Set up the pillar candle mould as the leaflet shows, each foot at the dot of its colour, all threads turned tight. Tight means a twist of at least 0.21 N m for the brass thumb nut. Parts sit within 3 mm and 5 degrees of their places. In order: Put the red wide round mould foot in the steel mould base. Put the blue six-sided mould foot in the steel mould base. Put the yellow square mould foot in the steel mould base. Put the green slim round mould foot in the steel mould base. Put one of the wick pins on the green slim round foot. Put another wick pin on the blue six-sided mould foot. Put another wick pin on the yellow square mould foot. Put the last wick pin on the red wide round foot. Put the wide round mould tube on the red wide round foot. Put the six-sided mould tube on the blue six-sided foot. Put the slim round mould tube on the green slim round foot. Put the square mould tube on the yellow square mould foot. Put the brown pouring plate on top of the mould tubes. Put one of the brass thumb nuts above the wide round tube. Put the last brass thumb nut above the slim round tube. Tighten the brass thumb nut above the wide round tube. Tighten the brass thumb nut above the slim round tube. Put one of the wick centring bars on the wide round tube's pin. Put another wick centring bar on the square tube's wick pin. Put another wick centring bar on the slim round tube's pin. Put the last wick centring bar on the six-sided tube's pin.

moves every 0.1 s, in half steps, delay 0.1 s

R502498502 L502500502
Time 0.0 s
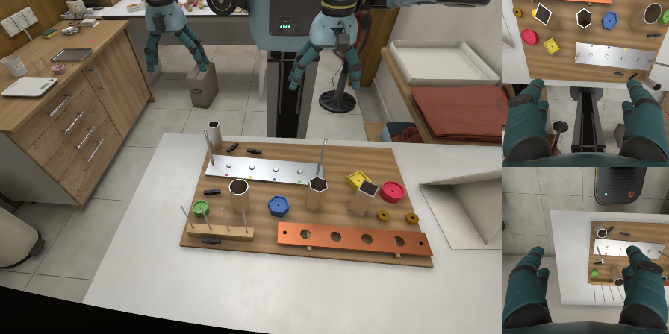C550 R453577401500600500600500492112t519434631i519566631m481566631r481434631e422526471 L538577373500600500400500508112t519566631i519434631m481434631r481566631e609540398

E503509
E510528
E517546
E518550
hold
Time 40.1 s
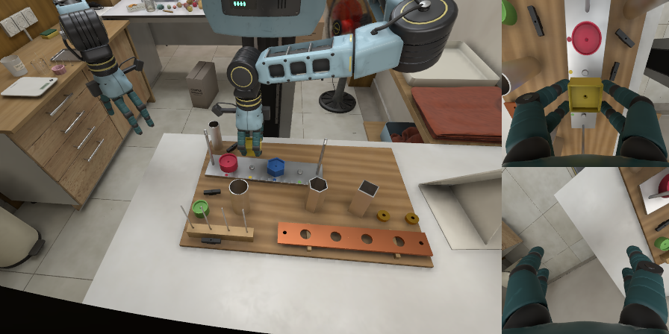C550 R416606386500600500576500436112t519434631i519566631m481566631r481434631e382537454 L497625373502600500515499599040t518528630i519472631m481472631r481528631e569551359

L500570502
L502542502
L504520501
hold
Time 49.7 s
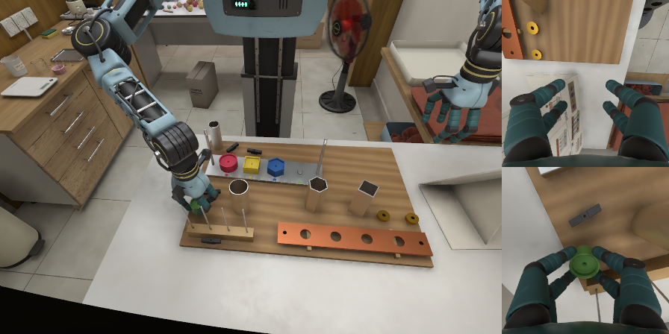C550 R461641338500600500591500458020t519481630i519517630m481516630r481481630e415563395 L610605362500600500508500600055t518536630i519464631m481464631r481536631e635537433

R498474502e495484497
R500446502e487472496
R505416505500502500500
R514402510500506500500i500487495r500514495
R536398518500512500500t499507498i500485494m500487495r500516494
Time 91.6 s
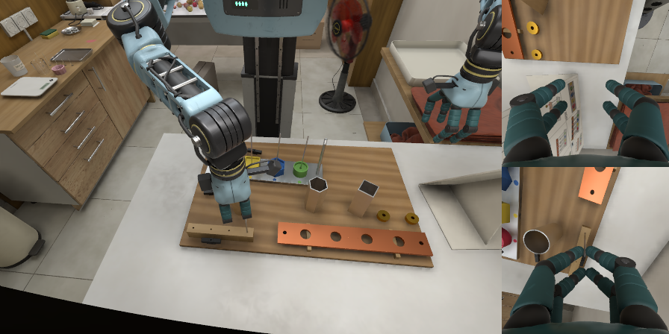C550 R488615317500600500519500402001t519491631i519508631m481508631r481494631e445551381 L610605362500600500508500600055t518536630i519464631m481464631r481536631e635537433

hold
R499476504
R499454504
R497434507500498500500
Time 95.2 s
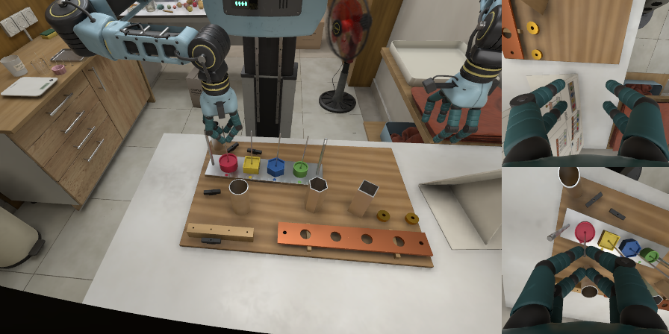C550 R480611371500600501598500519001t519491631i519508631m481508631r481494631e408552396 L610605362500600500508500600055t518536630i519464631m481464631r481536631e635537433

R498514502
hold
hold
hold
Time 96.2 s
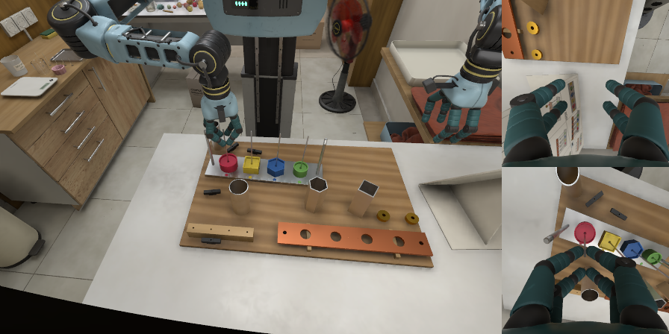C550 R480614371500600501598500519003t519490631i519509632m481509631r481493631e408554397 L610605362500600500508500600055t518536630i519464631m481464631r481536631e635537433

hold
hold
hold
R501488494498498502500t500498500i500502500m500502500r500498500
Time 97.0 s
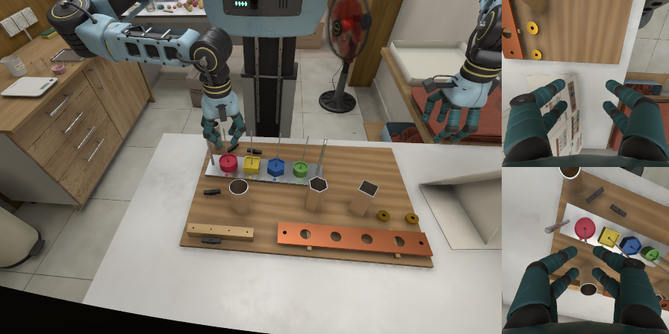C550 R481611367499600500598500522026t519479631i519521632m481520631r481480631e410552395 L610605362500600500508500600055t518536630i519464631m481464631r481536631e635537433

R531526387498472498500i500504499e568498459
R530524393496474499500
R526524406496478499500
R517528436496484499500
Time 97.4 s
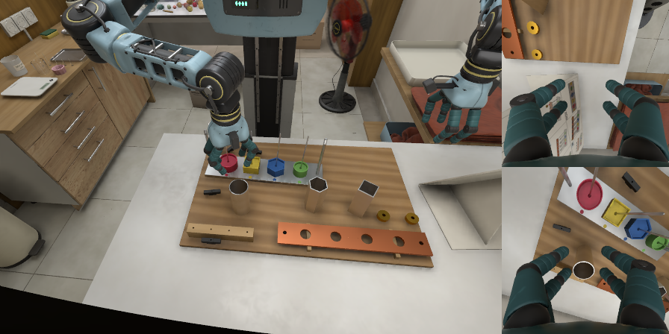C550 R486615348499600501593500537045t519470631i519530631m481530631r481470631e421552388 L610605362500600500508500600055t518536630i519464631m481464631r481536631e635537433

R508534466
R500526488
R498514498
hold
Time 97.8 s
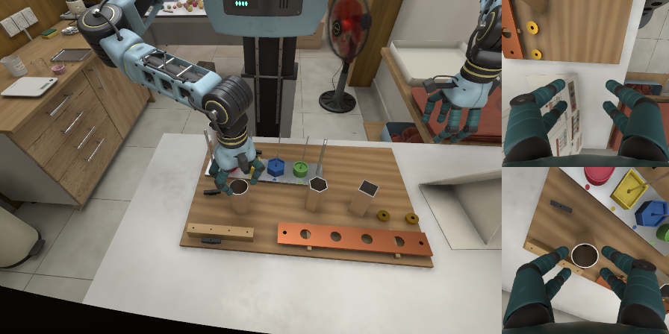C550 R488620339500600500590500543045t519470631i519530631m481530631r481470631e428554385 L610605362500600500508500600055t518536630i519464631m481464631r481536631e635537433

hold
hold
R498518502
R498538502m500499500r500501500
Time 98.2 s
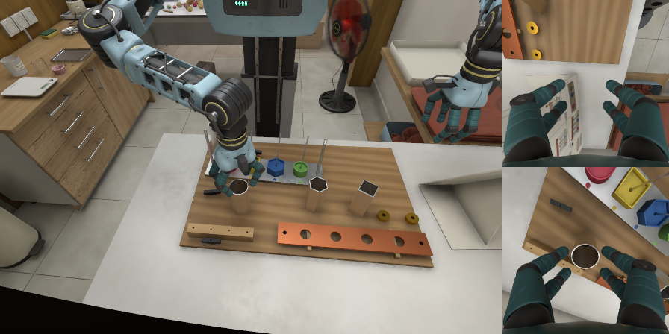C550 R488621339500600500590500543045t519470631i519530631m481530631r481470631e428554385 L610605362500600500508500600055t518536630i519464631m481464631r481536631e635537433

R498550502t500504499i500494499m500494499r500507499
R498548502t500503500i500497500m500497500r500502500
R498532502500498500500t500504499i500495499m500495499r500505499
Rt500500501i500500501m500501500r500499500
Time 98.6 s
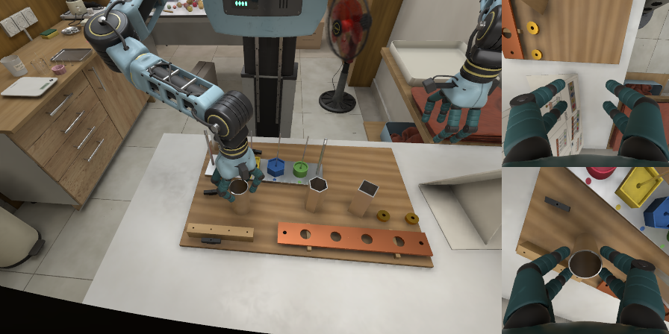C550 R488628339500600500590500543039t519472631i519527631m481527631r481473631e429558386 L610605362500600500508500600055t518536630i519464631m481464631r481536631e635537433

R498502502
Rt500504501i500496501m500496501r500504501
Rt500505500i500495500m500496501r500505500
Rt500506500i500494500
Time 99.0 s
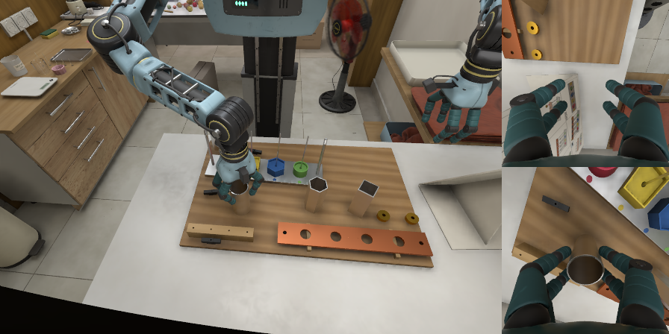C550 R488630339500600500590500544035t519474632i519525631m481526631r481475631e430558386 L610605362500600500508500600055t518536630i519464631m481464631r481536631e635537433

Rt500501500i500499500m500498500r500501500
Rt500504498i500494498m500494498r500506498
Rt500507498i500489497m500489497r500511497
Rt500510497i500485495m500486495r500515495
R498490502r500514496
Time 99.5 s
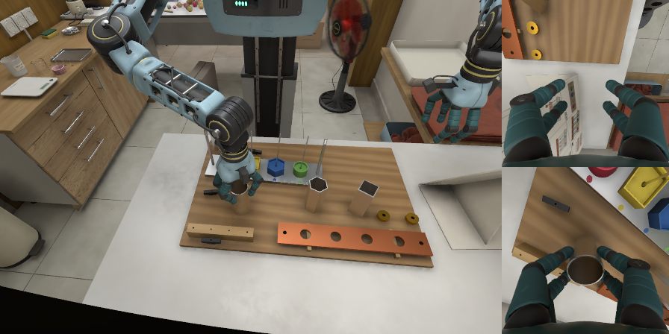C550 R488630339500600500590500544031t519477631i519524631m481523631r481477631e430559386 L610605362500600500508500600055t518536630i519464631m481464631r481536631e635537433

R498480502m500487496
R498474502
R498474502
R498482502
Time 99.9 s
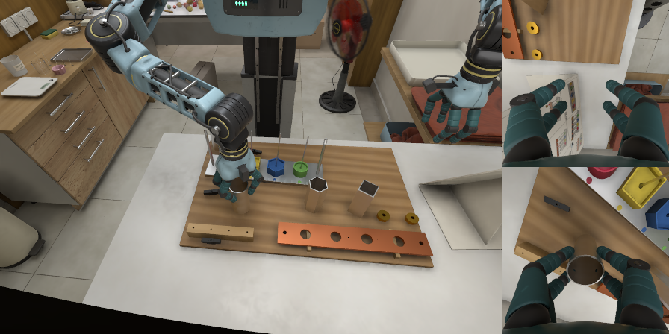C550 R488628339500600500590500544029t519478631i519523631m481522631r481477631e429558386 L610605362500600500508500600055t518536630i519464631m481464631r481536631e635537433

hold
hold
hold
R495478517500496500500
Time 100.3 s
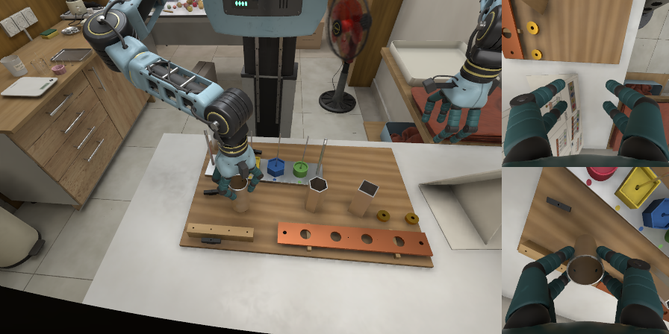C550 R488626339500600500590500544029t519478631i519523631m481522631r481477631e429557386 L610605362500600500508500600055t518536630i519464631m481464631r481536631e635537433

R492454532500488500500
R485424551500480500500e454460506
R481404564500474500500e449454509
R479392573500470500500e446450514
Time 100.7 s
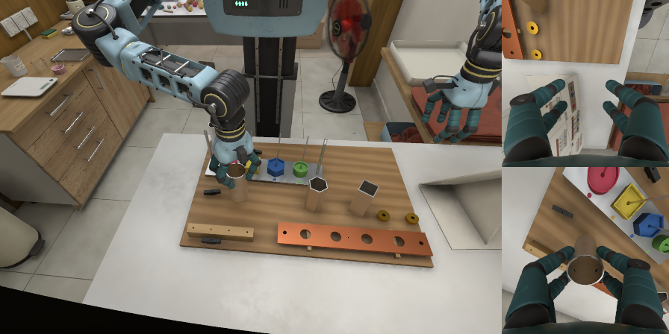C550 R487617345500600499586501550029t519478631i519523631m481522631r481477631e425554387 L610605362500600500508500600055t518536630i519464631m481464631r481536631e635537433

R477388577502470500500e448454517
R477388577502468502500e453454519
R477388577502468502500e460450517
R478388579502468502500
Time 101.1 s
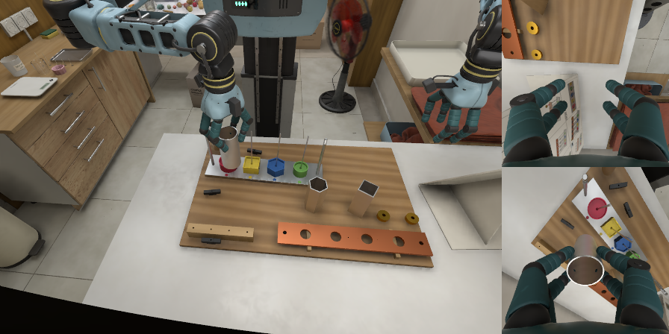C550 R484598357500600498576501565029t519478631i519523631m481522631r481477631e415546390 L610605362500600500508500600055t518536630i519464631m481464631r481536631e635537433

R478400581502468502500
R478444579502468502500
R479496573502470502500
R483552552502478500500
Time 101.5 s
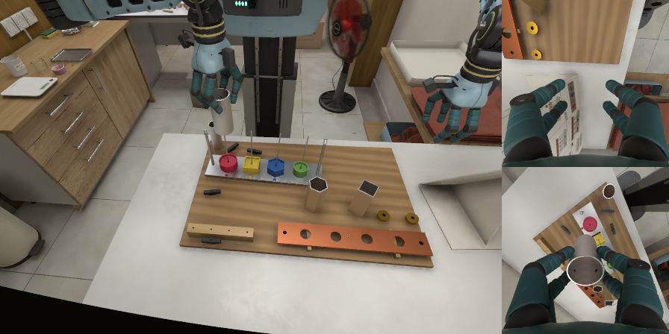C550 R480584371500600498562502578029t519478631i519523631m481522631r481477631e408538393 L610605362500600500508500600055t518536630i519464631m481464631r481536631e635537433

R489586528
R496604511502496500500
R497608505
R499606504
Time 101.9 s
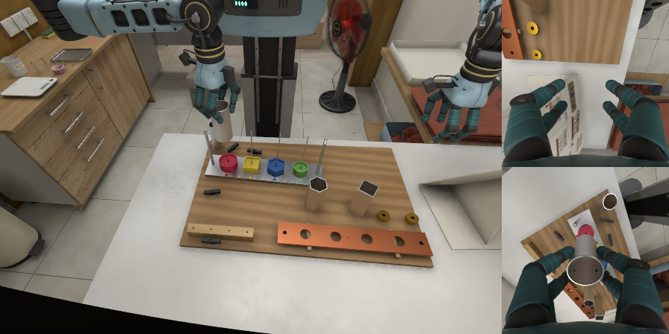C550 R479599375500600499556501583029t519478631i519523631m481522631r481477631e405544397 L610605362500600500508500600055t518536630i519464631m481464631r481536631e635537433

R499602504
R499584504
R498566502
R498538502
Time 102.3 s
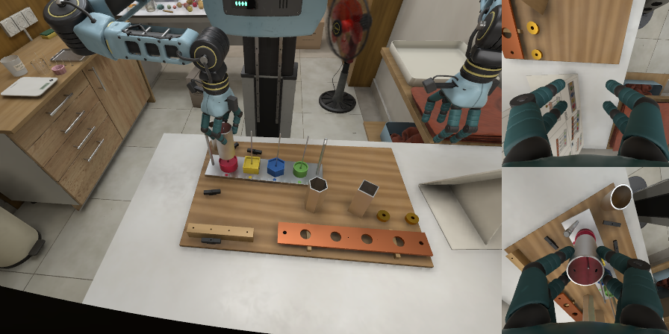C550 R479615376500600500556500583029t519478631i519523631m481522631r481477631e406552398 L610605362500600500508500600055t518536630i519464631m481464631r481536631e635537433

hold
hold
hold
R498506502
R498512500500500498500
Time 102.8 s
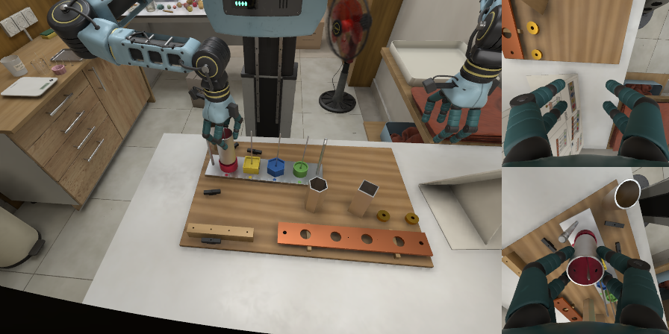C550 R479619376500600499556501583029t519478631i519523631m481522631r481477631e406555399 L610605362500600500508500600055t518536630i519464631m481464631r481536631e635537433

R498516500
R496516503
R496512503
R498506502
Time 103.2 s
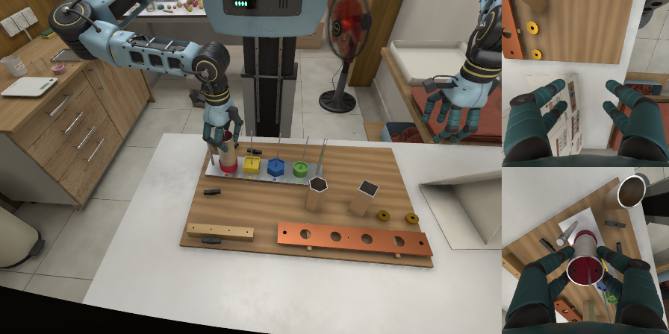C550 R479621375500600499557500583029t519478631i519523631m481522631r481477631e406556399 L610605362500600500508500600055t518536630i519464631m481464631r481536631e635537433

hold
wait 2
R498498502t500504499i500493498m500494498r500507498
Rt500499500i500500501m500499500r500499500
Rt500498500i500502500m500502500r500498500
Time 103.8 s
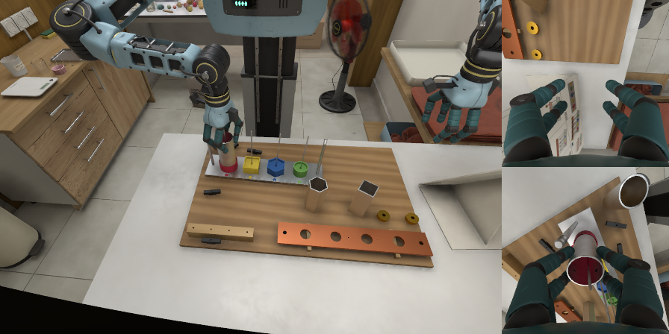C550 R479622375500600499556500583030t519478631i519523631m481523631r481477631e406556399 L610605362500600500508500600055t518536630i519464631m481464631r481536631e635537433

R498498502t500496500i500504500m500504500r500496500
Rt500493500i500507499m500507500r500494500
Rt500493500m500507500r500494500
Rt500496500i500504500m500504500r500496500
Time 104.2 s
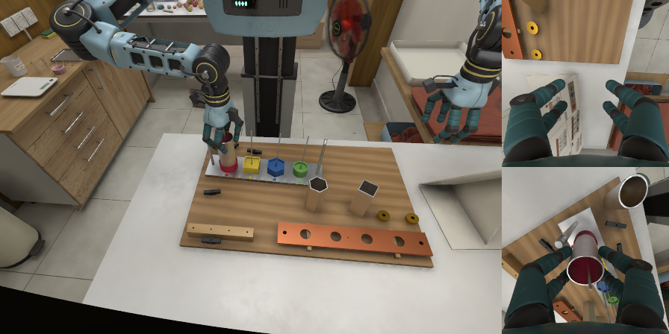C550 R479622375500600499556500583038t519473631i519527631m481527631r481473631e406556399 L610605362500600500508500600055t518536630i519464631m481464631r481536631e635537433

R498496502i500501500 L494498501t500499500i500502500m500502500r500498500
R498476502e499482494 L477502496i500501500m500501500r500499500
R498452502 L453506488t500495500i500505500m500505500r500495500
R498424502 L427510479500498500500m500505500r500495500
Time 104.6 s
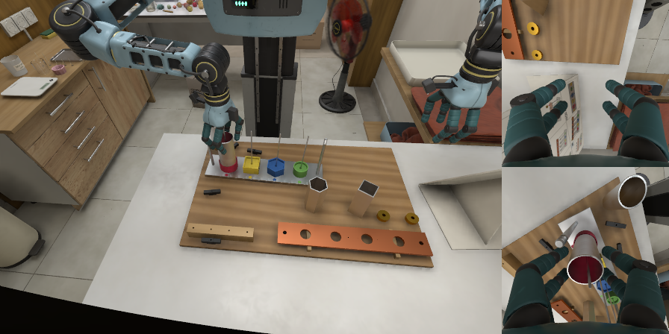C550 R479621376501600499557500583046t519469631i519531631m481530631r481470631e406555399 L609605361500600500508500600054t518535630i519465631m481465631r481535631e635537432

R492410503 L406512472t500495500i500505500m500505500r500495500
R465414508 L393514468t500496500i500505500m500505500r500495500
R433430514 L386516468500498500500t500499500i500503500m500503500r500497500
R400458520502500502500 L382516466t500494499i500509498m500509498r500490498
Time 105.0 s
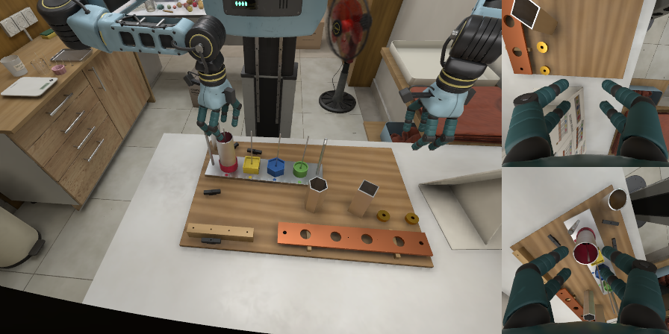C550 R477607376501600499556501583046t519469631i519531631m481530631r481470631e404549399 L595608357500600500507500600044t518530630i519470631m481470631r481530631e635537420

R382480523 L380514467t500498501i500503500m500503500r500496500
R372494525 L382514466498498502500t500493499i500510498m500510498r500490498e456502382
R370498523 L384516466t500501501i500498501m500498501r500503501
R370498523 L384516464i500497501m500497501
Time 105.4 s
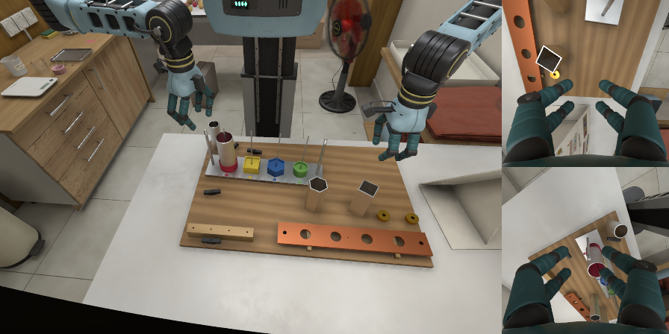C550 R459602379501600499556500583046t519469631i519531631m481530631r481470631e391544415 L574611351501600501506499600034t518526631i519476630m481476630r481523630e630538400

R370498523502500502500 L384516466498498500500r500506501
R370498523 L386516466
R372500523 L388516467
R380500523 L397516468498498502500
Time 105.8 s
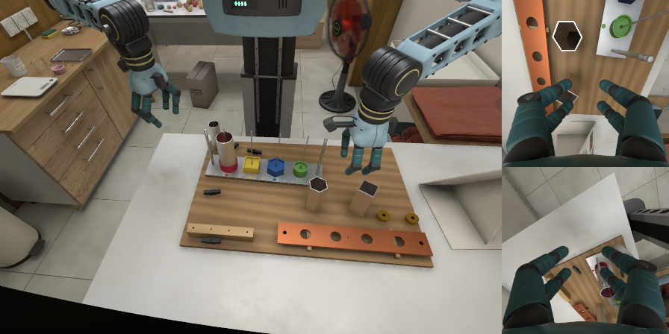C550 R437602383501600500556499583046t519469631i519531631m481530631r481470631e383540437 L554614345501600501505499600037t518527631i519473631m481474631r481527631e618539381

R394502521 L410518473
R426514515 L438524481
R459524509 L463528488
R485522505 L487524494
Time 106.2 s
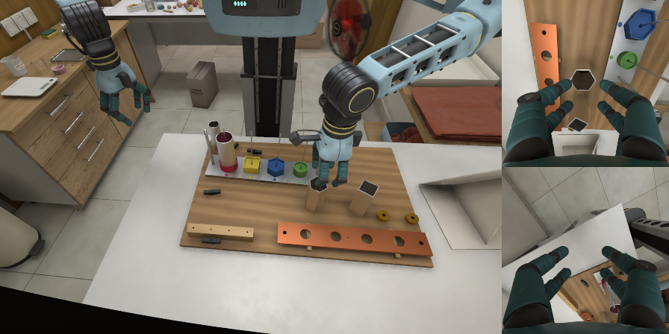C550 R418602386501600500556499583046t519469631i519531631m481530631r481470631e382537453 L538617340501600501504499600038t518527631i519473631m481473631r481527631e605541370

hold
R502502502500500502500
R502500502
hold
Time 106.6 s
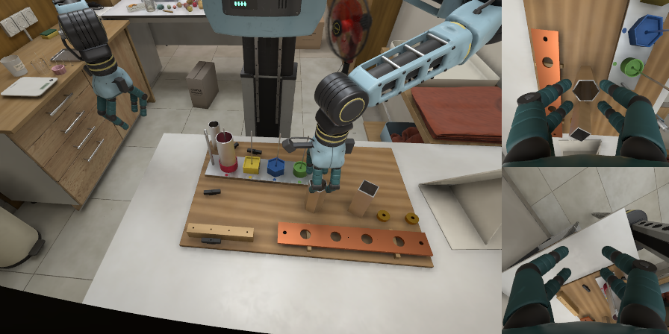C550 R416605386500600501556499583046t519469631i519531631m481530631r481470631e382537454 L536621339500600500504500600038t518527631i519473631m481473631r481527631e603543369

hold
hold
R504498501 L504500501
hold
R504498501 L504500501
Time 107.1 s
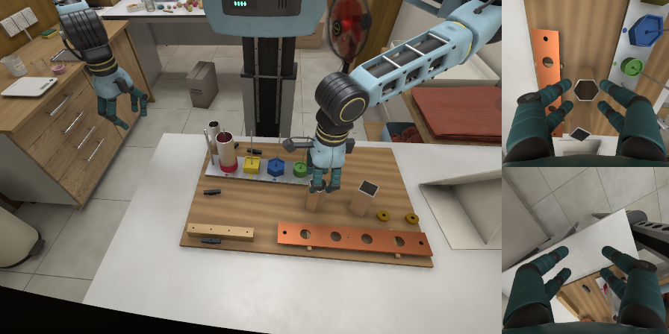C550 R416605386500600501556499583046t519469631i519531631m481530631r481470631e382537453 L536621339500600500504500600038t518527631i519473631m481473631r481527631e603543369

hold
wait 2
L503518504
L503538504
L503550504t500496499i500506499m500506499r500494499
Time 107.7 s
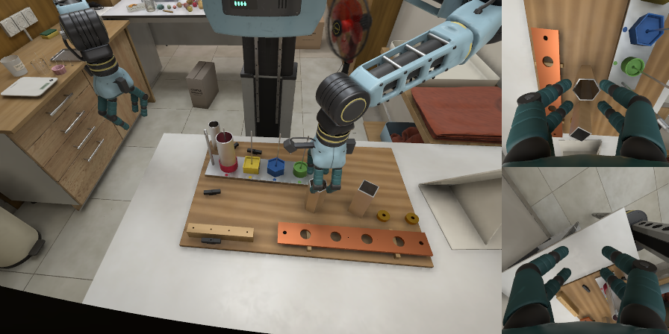C550 R416605386500600501556499583046t519469631i519531631m481530631r481470631e382537453 L537621339500600500504500600038t518527631i519473631m481473631r481527631e603543369

L501548504t500497500i500502500m500502500r500497500e487514494
L501532504t500497499i500505499m500505499r500495499
L500516502t500501500i500499500m500499500r500501500
Lt501500500i500499500r500501500
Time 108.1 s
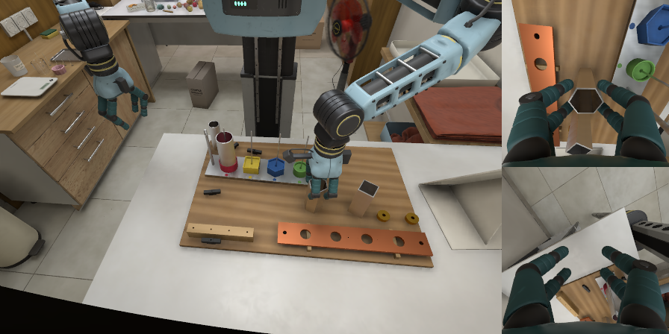C550 R416605386500600501556500583046t519469631i519531631m481530631r481470631e382537453 L537629339500600500504500600032t518524631i519476631m481476631r481524631e602546368

Lt500497501i500504501m500504501r500497501
Li500504501m500504501
Lt500496500
Lt500499500i500505500r500500499
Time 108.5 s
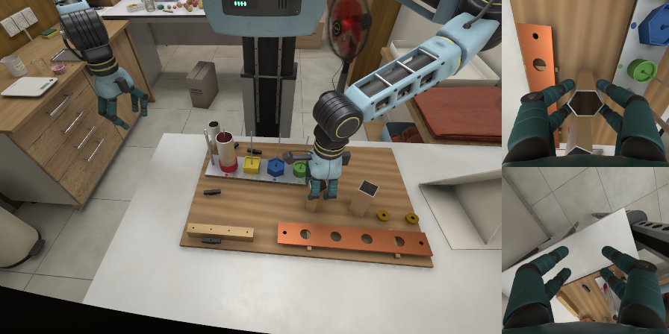C550 R416605386500600501556499583046t519469631i519531631m481530631r481470631e382537453 L537630339500600500504500600028t518523631i519478631m481478631r481522631e601546368

Lt500497499i500505498m500505498r500495498
Lt500493498i500510497m500510497r500490497
L500498502t500492497i500511496m500512496r500487496
L500488502
L500480502t500493498i500511496
L502474502m500512496
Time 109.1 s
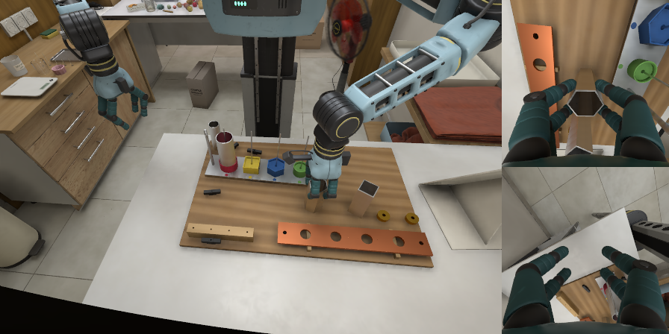C550 R416605386500600501556499583046t519469631i519531631m481530631r481470631e382537453 L537630339500600500504500600024t519520630i519480631m481480631r481521631e601546368

L503476504t500493498i500512496
L503482504t500492498m500513496r500488497
Li500513496
hold
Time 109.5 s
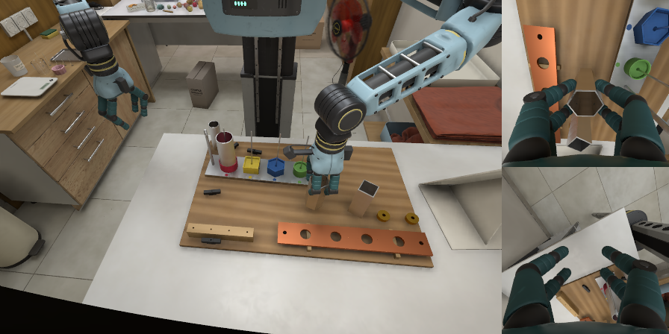C550 R416605386500600501556499583046t519469631i519531631m481530631r481470631e382537453 L537626339500600500504500600024t519521630i519480631m481480631r481521631e603544368

Lr500487496
hold
L500494502
L500476502
L499450504
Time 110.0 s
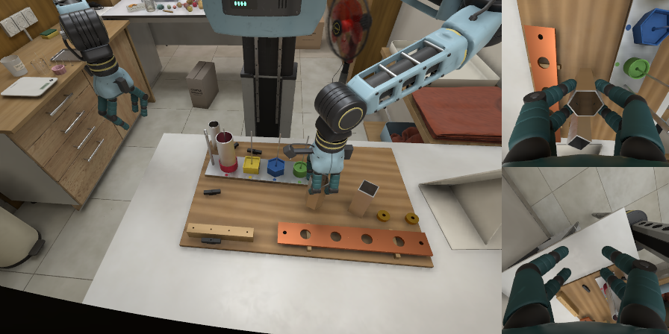C550 R416605386500600501556499583046t519469631i519531631m481530631r481470631e382537453 L537625339500600500504500600024t519520631i519480631m481480631r481521631e603544368

L494424511500502500500
L489404518
L481396530500504500500
L474392537500504500500
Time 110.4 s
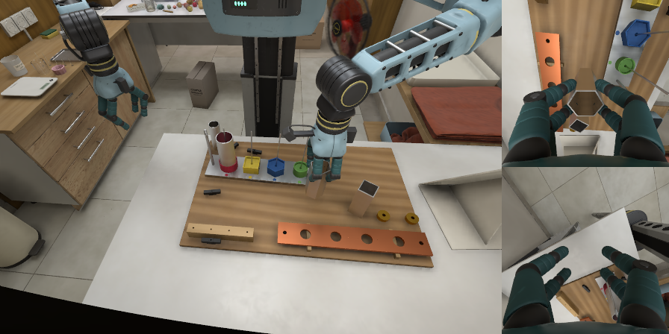C550 R416605386500600501556499583046t519469631i519531631m481530631r481470631e382537453 L535612341500600500505500600024t519520631i519480631m481480631r481521631e604540369

L464396549502506498500
L458400560502508498500
L450406570502508498500e469454483
L447412577502510500500
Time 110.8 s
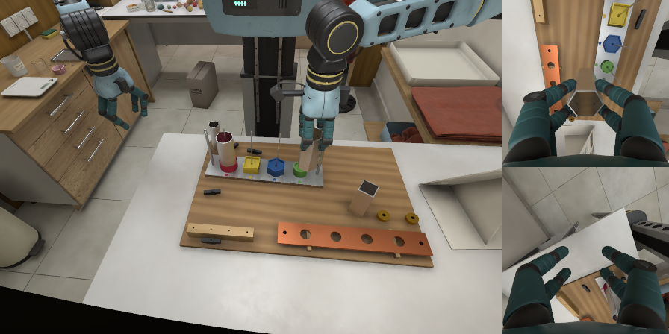C550 R416605386500600501556499583046t519469631i519531631m481530631r481470631e382537453 L529594349500600500509500600024t519520631i519480631m481480631r481521631e603534368

L441422582502510500500
L440440586502510500500
L447488577502510500500
L456538563502508500500
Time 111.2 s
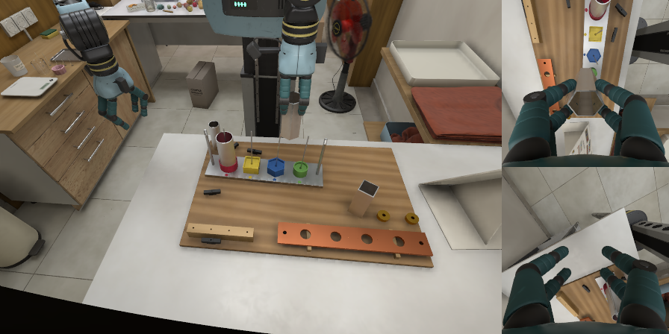C550 R416605386500600501556499583046t519469631i519531631m481530631r481470631e382537453 L519582363501600500514500599024t519520631i519480631m481480631r481521631e596527365

L473578539
L488596523
L498604511
L503606506
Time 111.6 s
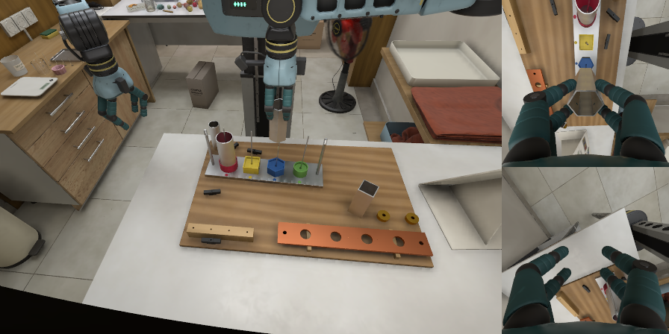C550 R416605386500600501556499583046t519469631i519531631m481530631r481470631e382537453 L514595369501600500517499599024t519520631i519480631m481480631r481521631e589530362

L503604504
L502598502
L502582502e487530498
L502562502e492522499
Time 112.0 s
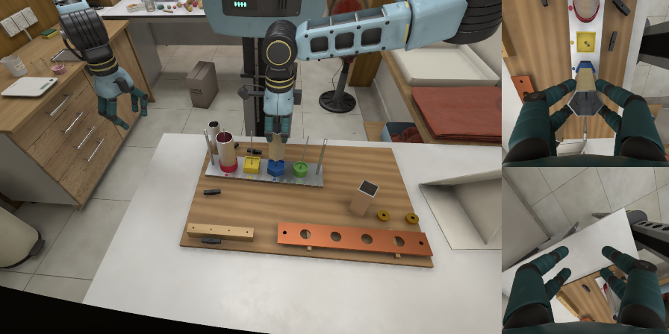C550 R416605386500600501556500583046t519469631i519531631m481530631r481470631e382537453 L514612369501600501517499599024t519520631i519480631m481480631r481521631e588539361

L502536502
hold
hold
hold
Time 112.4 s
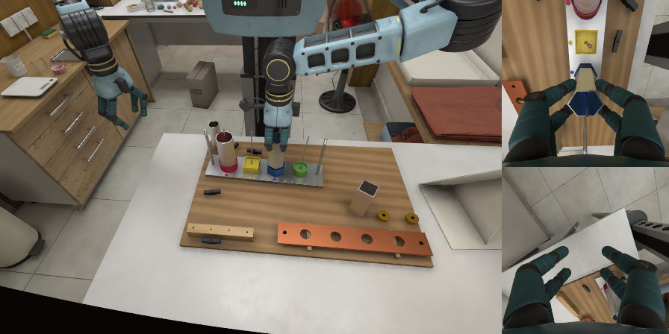C550 R416605386500600501556499583046t519469631i519531631m481530631r481470631e382537453 L514619369501600501517499599024t519520631i519480631m481480631r481521631e587542361

L503506504498502500500
L503512504
L503518504
L502518502498500500500
L502512502
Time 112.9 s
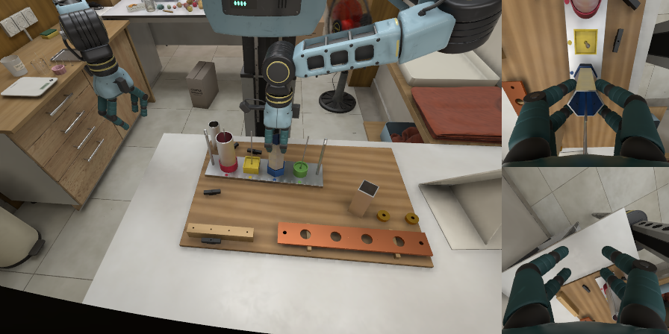C550 R416605386500600501556499583046t519469631i519531631m481530631r481470631e382537453 L514620370501600500518500598024t519520631i519480631m481480631r481521631e586543361

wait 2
Lt500495499i501510497m501510497r501490497
L502498502t500498500i500503499m500503499r500497499
Lt500501500i500499500m500499500r500501500
Lt500503500i500497500m500497500r500503500
Lt500505500i500495500m500495500r500505500
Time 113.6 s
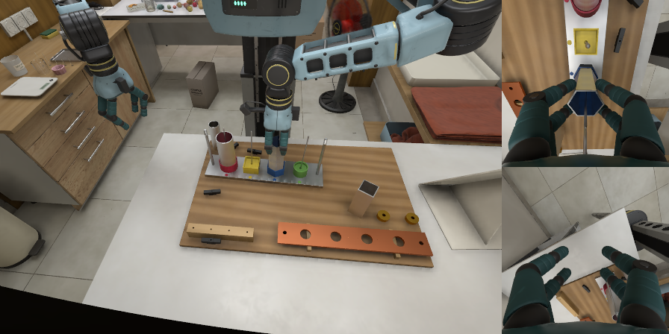C550 R416605386500600501556499583046t519469631i519531631m481530631r481470631e382537453 L514622370501600499518501598026t519521631i519479631m481479631r481522631e586544361

Lt500506500i500493500m500493500r500506500
Lt500504500r500504500
L502496502i500497500m500497500
L500474502
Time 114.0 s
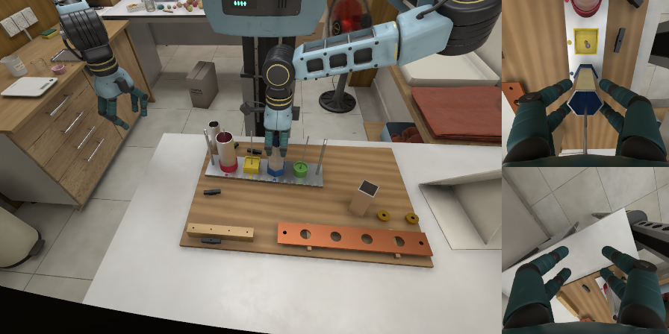C550 R416605386500600501556499583046t519469631i519531631m481530631r481470631e382537453 L514622370501600499518501598038t519527631i519473631m481473631r481527631e586544361

L498448502t500495500i500505500m500505500r500495500
L493418507
L482404513t500495500i500505500m500505500r500495500
L458410528500498500500i500503499m500504499r500497499
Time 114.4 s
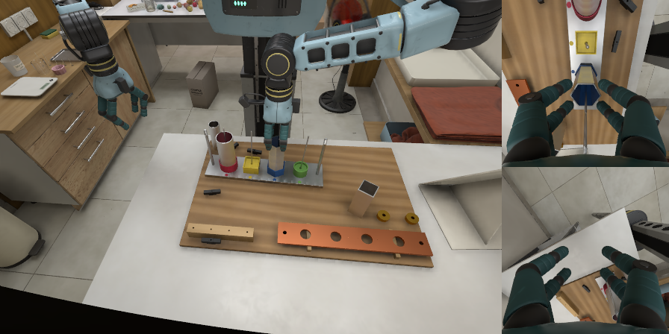C550 R416605386500600501556499583046t519469631i519531631m481530631r481470631e382537453 L514615370500600499518501598033t519524631i519475631m481475631r481524631e587540361

L435430544502496500500t500495499i500509498m500509498r500492498
L413468558502494500500t500498499i500503499m500503499r500497499
L400502567502494500500t500495499i500507499m500507499r500493499
L395530572500492500500t500501501i500497501m500497501r500502501
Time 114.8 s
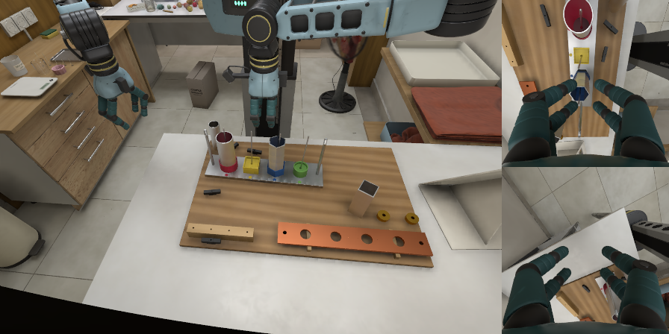C550 R416605386500600501556500583046t519469631i519531631m481530631r481470631e382537453 L504602376501600499516501599022t519520630i519482630m481482630r481519630e577535359

L395544572500492502500i500497501
L395550574
L397552571501494504500
L403550568501494504500
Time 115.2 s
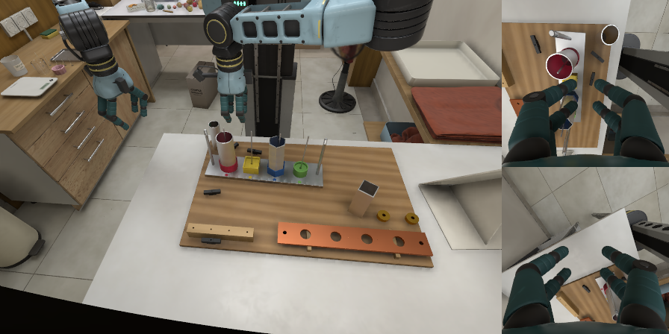C550 R416605386500600501556499583046t519469631i519531631m481530631r481470631e382537453 L485608388502600500511500599024t519520631i519480631m481480631r481520631e554540359

L412548563499494504500
L437546546
L466544526498498502500
L488532510
